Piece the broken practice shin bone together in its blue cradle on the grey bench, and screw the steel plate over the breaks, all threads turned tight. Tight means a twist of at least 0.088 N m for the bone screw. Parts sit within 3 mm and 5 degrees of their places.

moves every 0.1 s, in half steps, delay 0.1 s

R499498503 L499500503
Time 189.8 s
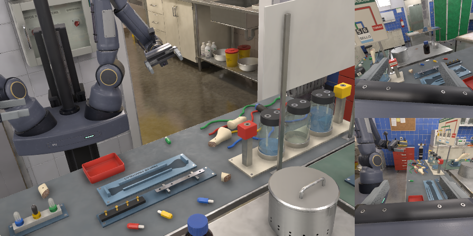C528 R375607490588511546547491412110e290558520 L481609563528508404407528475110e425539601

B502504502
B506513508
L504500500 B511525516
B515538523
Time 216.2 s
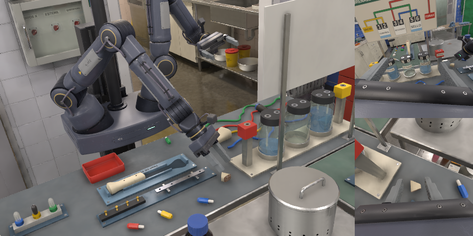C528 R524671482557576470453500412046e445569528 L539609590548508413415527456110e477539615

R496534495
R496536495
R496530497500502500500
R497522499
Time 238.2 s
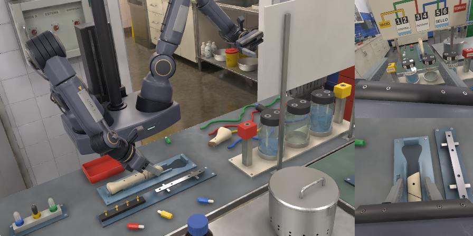C528 R465679496556576533551500414046e400566493 L580611591548508413415527456110e506547621

R498476501
R498446501
R505420506500498500500
R517404516500494500500
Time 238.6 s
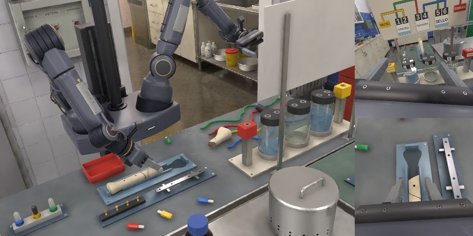C528 R466671496556576534552500414046e399562497 L580611591548508413415527456110e506547621

R539418534500490500500
R562446554498490501500
R579472566498490501500
R584488568500490500500
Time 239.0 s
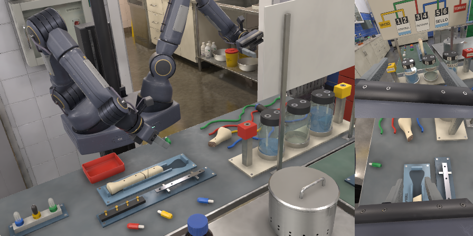C528 R476656504553577536557500418046e399553508 L580611591548508413415527456110e506547621

R585498570500488500500
R585498570500488500500
R586498572500488500500
R582498567498490501500
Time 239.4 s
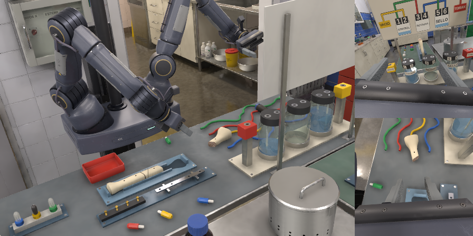C528 R496656519549577541564500423046e413554512 L581611591548508413415527456110e506547621

R582502569497490499500
R583506571499490498500
R574524560500490500500
R559548549500492500500
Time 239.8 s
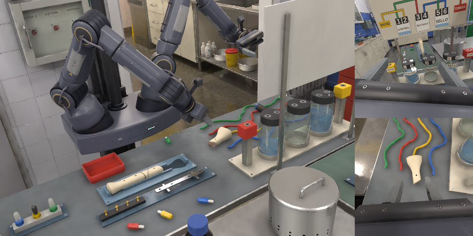C528 R515657534545578544570500429046e428559518 L581611591548508413415527456110e506547621

R538562533500494500500
R517562516
R504544505499498498500
hold
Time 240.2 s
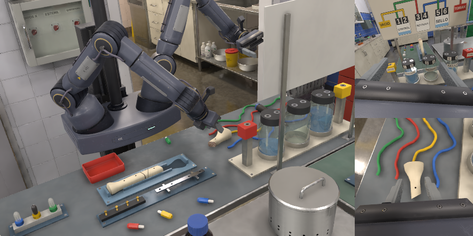C528 R522670540543578546573501432046e441569519 L581611591548508413415527456110e506547621

hold
hold
R496516500
R496534500
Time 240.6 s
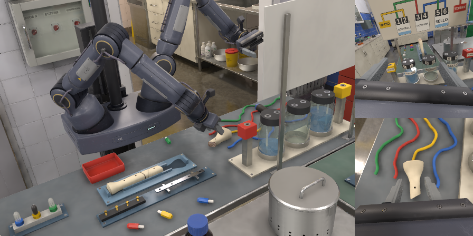C528 R522671540543578546573500432046e442570518 L580611591548508413415527456110e506547621

R497538499
R498530501
R497524499
R497518499
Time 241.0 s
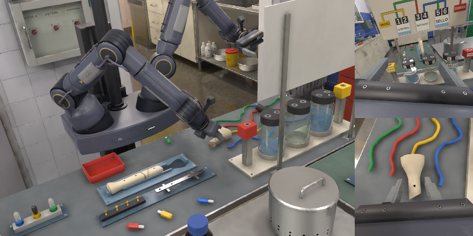C528 R522679540543578546573500432046e444575516 L581611591548508413415527456110e506547621

R496512502
hold
hold
hold
R497498499500502500460
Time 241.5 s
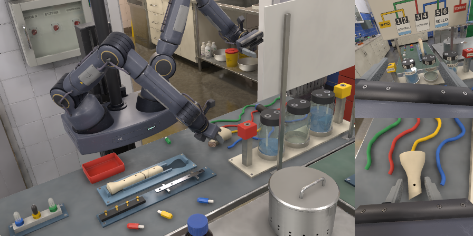C528 R522681540543578546573500432046e445577515 L581611591548508413415527456110e506547621

R497498499500502500460
R498498501500500500460
R498498501
R498498501500500500468
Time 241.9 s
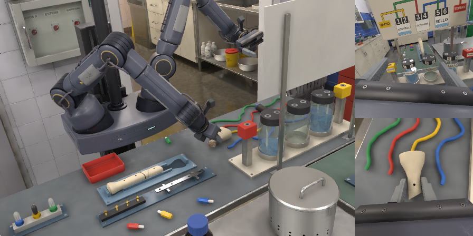C528 R522681539543578546573500431028e445576515 L581611591548508413415527456110e506547621

hold
R498482501
R498450501
R492422497500502500500
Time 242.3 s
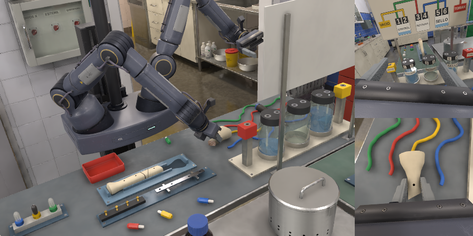C528 R522680539543578546573500431028e445576516 L581611591548508413415527456110e506547621

R483404488500506500500
R465410473502510499500
R440432454502512499500
R423462437500512500500
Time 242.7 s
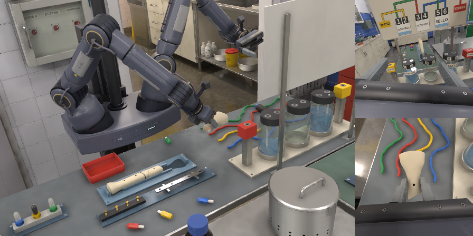C528 R517660535546578543569500427028e435563520 L581611591548508413415527456110e506547621

R416484432500512500500
R413496431500514500500
R413500431500514500500
R413500431500514500500
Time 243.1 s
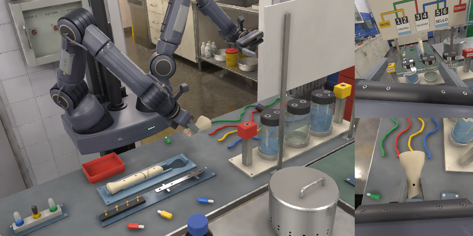C528 R499657521550578538561500421028e419555515 L580611591548508412415527456110e506547621

R413502431500512500500
R418516436500512500500
R428538444500510500500
R449554458500508500500
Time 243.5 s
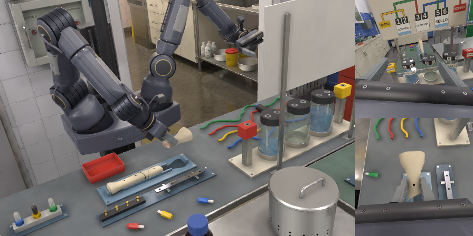C528 R481660506553578533553500415028e406553510 L580611591548508413415527456110e506547621

R472560478
R488548493500502500500
R493522499500502500500
hold
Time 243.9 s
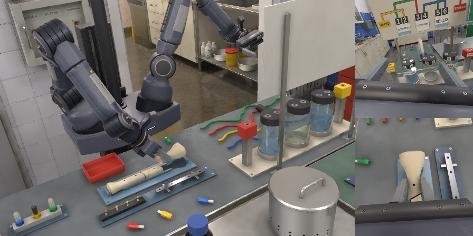C528 R476671502554578532551500414028e405559501 L581611591548508413415527456110e506547621

R498496501
hold
hold
R498500501
R498504501
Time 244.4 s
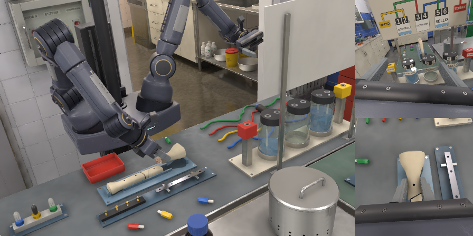C528 R475671502554578532550500413028e405559501 L581611591548508413415527456110e506547621

R500506500
R500508500499498498500
R500510500
R498510501
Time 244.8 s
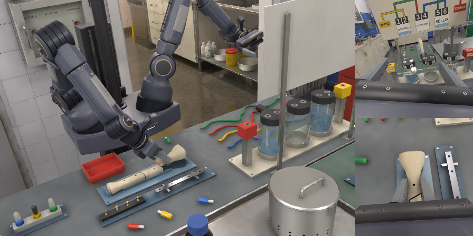C528 R476673502554578532551500414028e405561500 L581611591548508413415527456110e506547621

R498510501
R496510502
R496508500
R496508500
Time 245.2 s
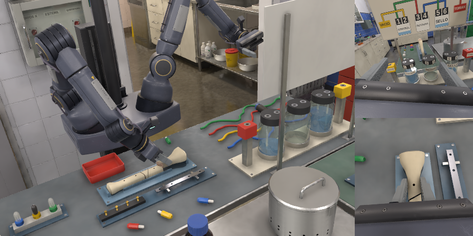C528 R476676502554578532551499414028e406563498 L581611591548508413415527456110e506547621

R496510500
R496512500
R498512501
R498510501
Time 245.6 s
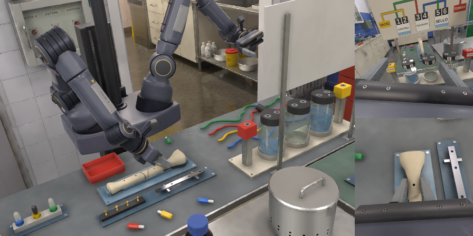C528 R475678501554578532551500414028e406564496 L580611591548508413415527456110e506547621

R498508501
R498506501
R498506501
R498498501
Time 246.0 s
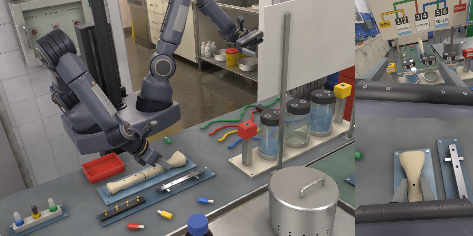C528 R475679501554578532551500414028e407565495 L580611591548508413415527456110e506547621

hold
hold
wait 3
R498498501500500500518
hold
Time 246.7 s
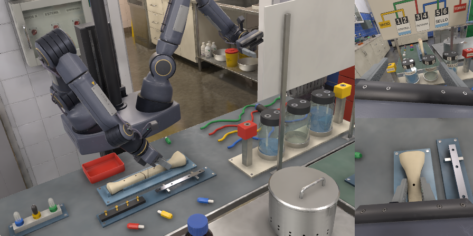C528 R475679501554578532551499414028e407565495 L581611591548508413415527456110e506547621

hold
hold
hold
R498500501
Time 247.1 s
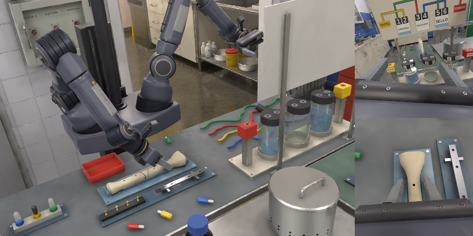C528 R475679501554578532551500414046e407565495 L581611591548508413415527456110e506547621

R500486500
R502458495
R509438482
R523436460
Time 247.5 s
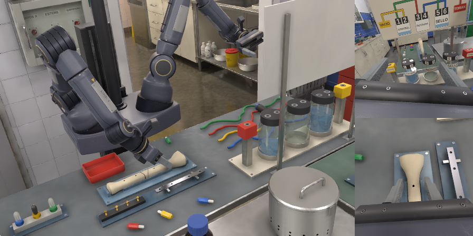C528 R476675501554578532551500414046e406562498 L581611591548508413415527456110e506547621

R536448438
R544474425499500503500
R544502430
R534520446
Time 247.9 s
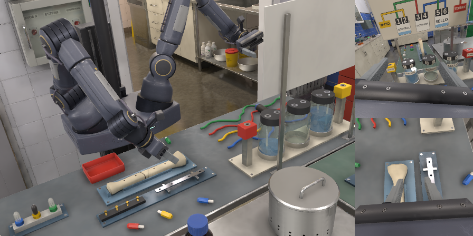C528 R481665491554578532551500414046e410560502 L580611591548508413415527456110e506547621

R519522466
R506512486
hold
hold
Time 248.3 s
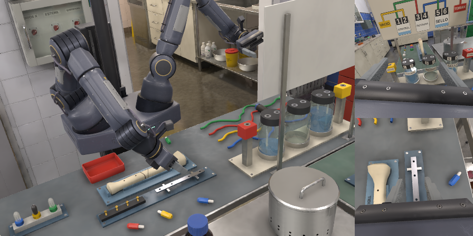C528 R488669481553579532551500414046e415567498 L581611591548508413415527456110e506547621

hold
R497514499
R496532497
R496536497
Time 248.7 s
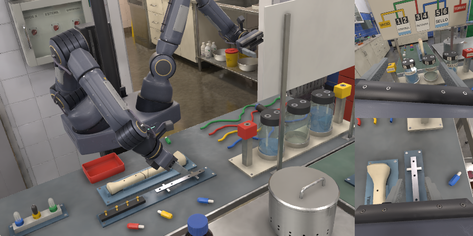C528 R488669481553579531551500414046e416567497 L581611591548508413415527456110e506547621

R496530497
R497526499
R498520501
R498510501
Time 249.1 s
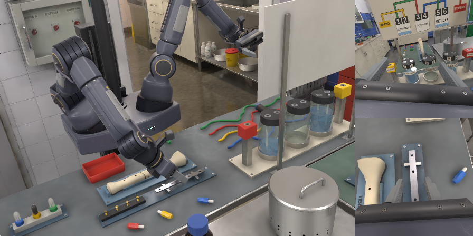C528 R488677480553579531551500414046e417572494 L581611591548508413415527456110e506547621

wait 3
R496498502500500500460
R496498502500500500460
R498498501500500500460
hold
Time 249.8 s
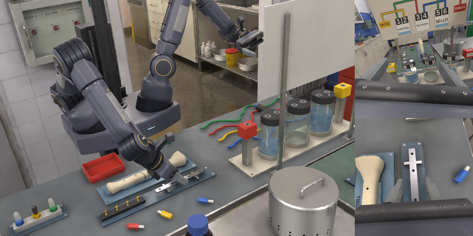C528 R488679480553579531551500414046e417572494 L581611591548508413415527456110e506547621

hold
R498500501500500500466
hold
hold
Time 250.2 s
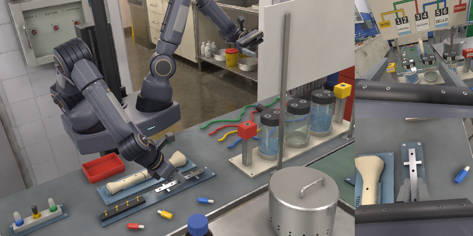C528 R488679480553579531551500414015e418572494 L581611591548508413415527456110e506547621

R494484501
R490456503
R478434509
R453428518
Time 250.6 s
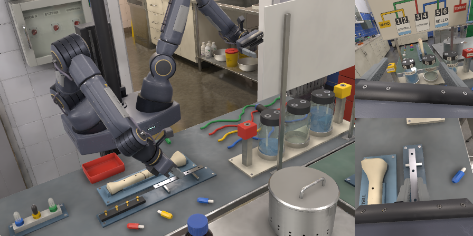C528 R487673480553579531551500414015e416570495 L581611591548508413415527456110e506547621

R428444526500500500500
R409468533
R404496536
R409516533
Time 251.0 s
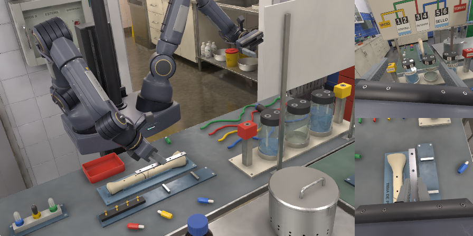C528 R471663486553579531550499414015e404558502 L580611591548508413415527456110e506547621

R430532525
R452544516
R476540510
R491518504
